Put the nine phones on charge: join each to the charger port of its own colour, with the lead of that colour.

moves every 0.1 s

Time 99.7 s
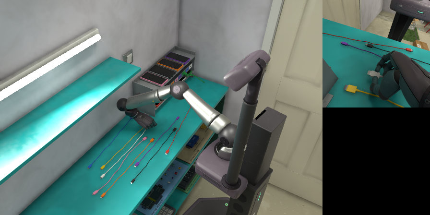C540 R489832611524589538585500448004t518532607i519559609m506545563r490543556l478541551e529749588

R543475537502481499500
R549475542501479500500
R551475544500478500500
R551475544500477500500
R551475544500477500500
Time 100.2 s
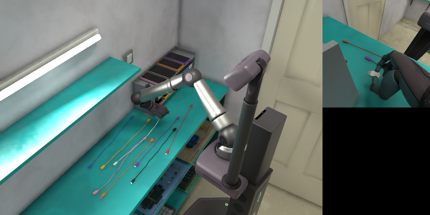C540 R507823627512588545596500474004t518532607i519559609m506545563r490543556l478541551e546732592

R550476544500477500500t501507496
R550476545500477499500t501506497
R548477547500477499500
R547478549500477499500
R545480551500477500500
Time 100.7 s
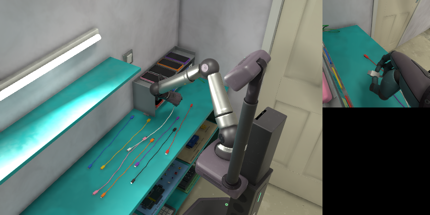C540 R526814645498589546600500506005t518532607i519559609m506545563r490543556l478541551e565718591

R544482553500477500500
R542483555501476500500t501507496
R540484557501476500500t501508495i501490494
R538486558501476500500t501510495i501489494
R536487560500476500500t501511494i502488493
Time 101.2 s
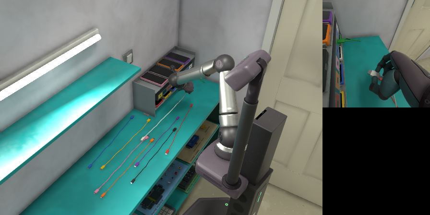C540 R542807667483589543593500537005t519532607i518559609m506545563r490543556l478541551e582711588

R534490562500476500500t501513493i503487492
R532491563500476501500t501514492i503486491
R530493564501476501500
R529493564501476501500
R528493565501477501500
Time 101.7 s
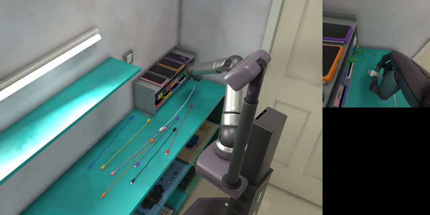C540 R555804692470589534575500566004t519532607i519559609m506545563r490543556l478541551e596715592

R527494565501477501500
R525497563501479501500
R521501559501482501500
R515507551
R509512543501494501500
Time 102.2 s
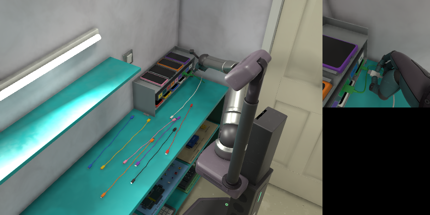C540 R564803716461589525554500584004t519532607i519558609m506545563r490543556l478541551e608732602

R504517537
R502518532
R501513522t500512493i502487493
R501507511t500508495i501491495l500501499
Rt500506496i501493496
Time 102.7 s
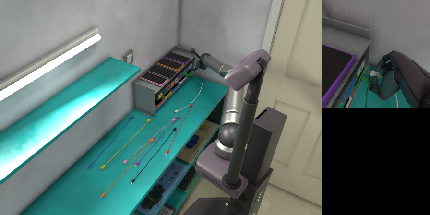C540 R565809728460588524553500585004t519532607i519559609m506545563r490543556l478542551e605746609

hold
hold
Rt499506497
hold
R500499498
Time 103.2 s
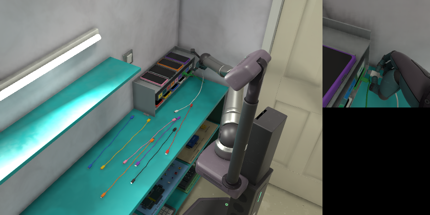C540 R565810728460588525553500585005t519532607i519559609m506545563r490543556l478542550e605747610

R499499497
hold
hold
hold
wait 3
R494498502501501499500
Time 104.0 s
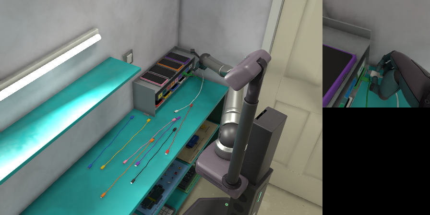C540 R565810728460588525553500585005t519532607i519559609m506545563r490543556l478542550e605746609

R489497506502501498500
R487497507
R489497506
R493498504
R494498502501500500500
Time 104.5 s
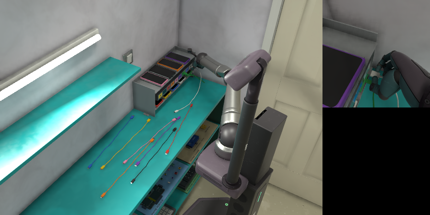C540 R561809731462589526554498584005t519532607i519559609m506545563r490543556l478542550e600748611

R495499501501501500500
R494498501
Ri501491496
Rt501508496i501490495
Rt502509495i502489494
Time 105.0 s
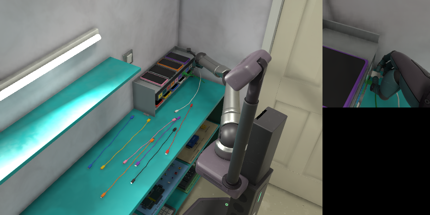C540 R560809731462589527555497584004t517533607i518559609m506545563r490543556l478542550e599749611

Rt503511494i503487492
Rt503512494i503486492
Rt503513493i502485491
hold
hold
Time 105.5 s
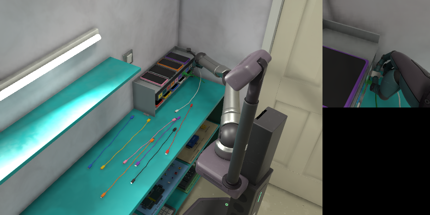C540 R560809731462588527554497584004t518533606i519559609m506545563r490543556l478542550e599749611

hold
hold
hold
hold
hold
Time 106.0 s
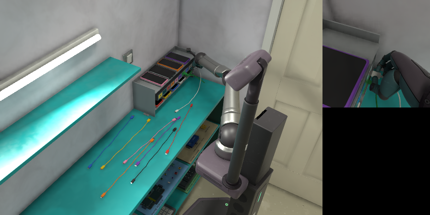C540 R560809731462588527554497584004t518533607i518559609m506545563r490543556l478542550e599749611

R496500499499501501500t502517491i504482489l500499501
R495500499498501502500t504525483i506475481r500500501
R493500500498502502500t504528480i507473478
R490499501t504529479i507472477
Rr500500499
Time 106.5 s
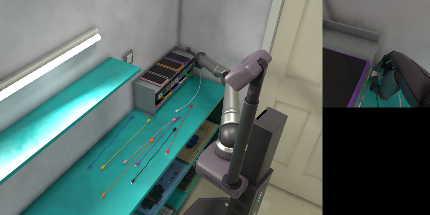C540 R560809732462588527556500583004t517533607i518559609m506545563r490543557l478541551e598750612

hold
hold
hold
R494499499501500500500t503516491i504483490
R496500499501499499500t501500500i500499500
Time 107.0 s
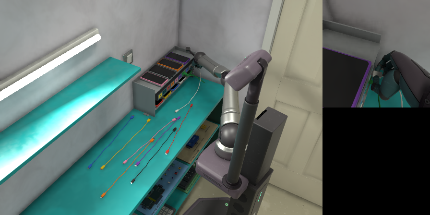C540 R559809732461588527557499582003t516535606i518560610m506545563r490543556l478541551e597751612

R497499498t501497501i500502500
R497499498501499499500t501494502i500504499
Rt501493502i500506499m500499503r500499502l500500501
Rt500496500i499505499m500500506r500497503l501499504
Rt500499499i499502499m500500506r500498506l501499503
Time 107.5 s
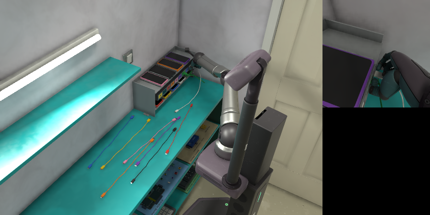C540 R558809732462588528556498583014t517527607i517567608m506544567r490541558l478540554e597750612

R502499498i500500499m500500506r500499504l501499505
R510503493499500501500m500499505
R519506489t501505500i501495500m500499504r500500505l500499504
R519506489
R513503492499500501500i500495500
